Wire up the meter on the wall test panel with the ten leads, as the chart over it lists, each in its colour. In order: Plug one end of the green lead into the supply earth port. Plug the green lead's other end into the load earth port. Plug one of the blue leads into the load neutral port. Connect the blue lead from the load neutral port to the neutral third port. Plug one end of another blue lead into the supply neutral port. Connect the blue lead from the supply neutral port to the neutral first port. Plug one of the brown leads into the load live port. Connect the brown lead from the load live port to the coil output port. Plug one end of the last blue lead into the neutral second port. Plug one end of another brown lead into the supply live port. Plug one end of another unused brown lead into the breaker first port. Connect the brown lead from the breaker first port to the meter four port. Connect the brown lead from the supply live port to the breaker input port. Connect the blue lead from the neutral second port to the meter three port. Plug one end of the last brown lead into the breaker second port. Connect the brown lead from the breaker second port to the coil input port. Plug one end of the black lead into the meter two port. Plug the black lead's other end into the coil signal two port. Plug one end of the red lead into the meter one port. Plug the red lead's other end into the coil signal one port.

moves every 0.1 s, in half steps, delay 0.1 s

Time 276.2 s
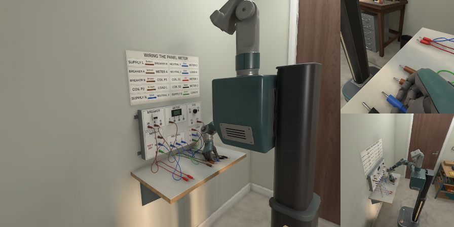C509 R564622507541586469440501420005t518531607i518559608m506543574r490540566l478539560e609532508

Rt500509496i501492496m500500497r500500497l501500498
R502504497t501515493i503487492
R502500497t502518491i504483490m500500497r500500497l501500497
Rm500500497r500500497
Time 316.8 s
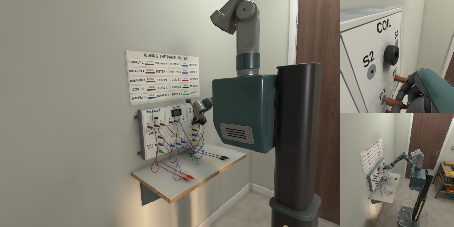C509 R537571555463579549572491569001t519535606i518557608m506545563r490543556l478542551e612503508

R484496506t504521488i505481485
R482496510t504523486i505479483
R481494511
R482496510
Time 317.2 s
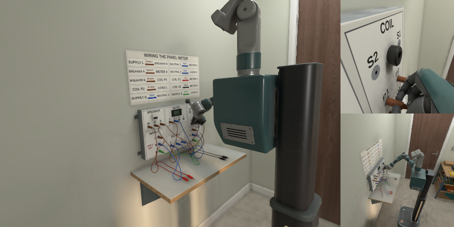C509 R536571556463578550573491568001t518535606i518557608m506545563r490543556l478542551e610504509

R481496511t503523485i505479485
R478496515
R476496518
R475496520
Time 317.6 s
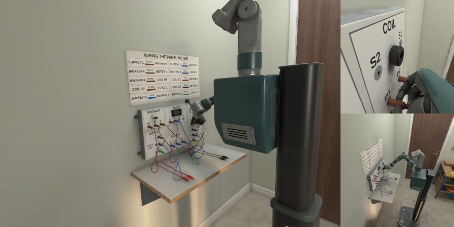C509 R535571556463578550573491568000t515536605i518558608m506545563r490543556l478542551e609504509

hold
R482496517
R493498507
R504498498
